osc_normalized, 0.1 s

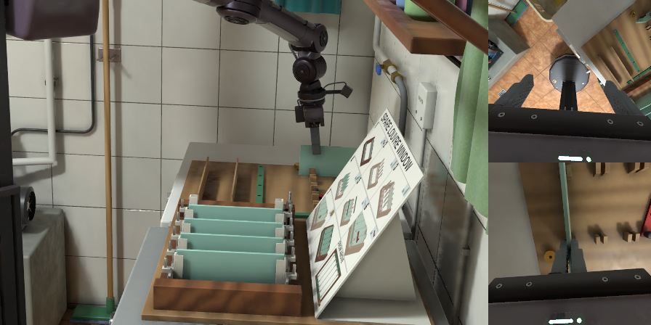R 638 -310 84, 10 -10 -99, -71 -71 0, 4. L 482 36 478, 0 0 -100, 0 -100 0, 110. Base. Camera -783 -1547 669, 65 69 -32, 73 -68 4

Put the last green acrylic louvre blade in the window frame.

[-0.028, 0.006, 0.067, 0.000, 0.003, 0.013, 1.00, 0.000, 0.000, 0.000, 0.000, 0.000, 0.000, -1.00, 0.000, 0.000, 0.000]
